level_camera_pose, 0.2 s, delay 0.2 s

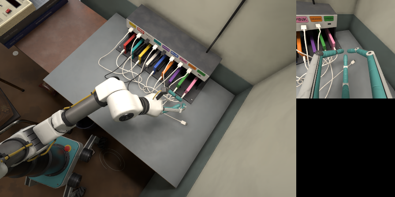R 193 711 212, 78 58 23, 12 22 -97, 13, tips 0 -13 199, 11 6 199, -11 6 200. Base. Camera 841, 8 95 31, 100 -8 0
R548678303578558523512522403013t500500500i500500500m500500500 B500500500

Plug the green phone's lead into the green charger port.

R546681300578562505502505400014
